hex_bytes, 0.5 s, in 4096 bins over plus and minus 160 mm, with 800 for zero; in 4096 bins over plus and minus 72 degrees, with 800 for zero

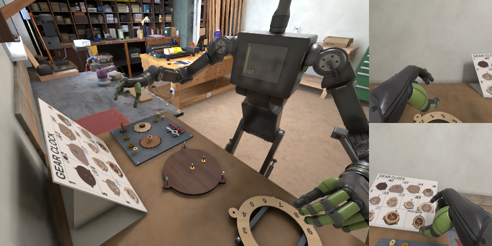R -242 320 656, -16 66 -74, -76 -56 -33, 48, tips 15 3 125, 15 89 125, 6 44 74, -10 40 66, -21 39 60. L 256 340 203, -81 58 -8, 34 58 74, 45, tips 15 -17 124, 24 -77 125, 7 -77 125, -10 -40 66, -21 -39 60. Base. Camera 1362, 1 54 84, 100 -2 0

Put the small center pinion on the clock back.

7438B877399873D6D5CC78008C87FF8007387FF800800800800800800800800800808802800800800800895800800800800800800800800800800800800800800800800800800
